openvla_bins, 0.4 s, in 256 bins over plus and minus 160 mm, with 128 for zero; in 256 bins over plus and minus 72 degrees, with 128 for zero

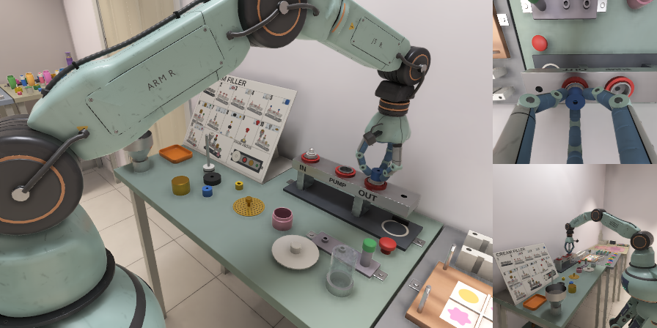R 319 18 754, 1 88 48, -24 -47 85, 25, tips 0 -20 146, 18 11 146, -17 10 146. Base. Camera 519, 0 -88 -48

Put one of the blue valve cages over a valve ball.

127 122 125 128 128 128 69 128 120 129 136 133 129 119 133 129 128 128 128
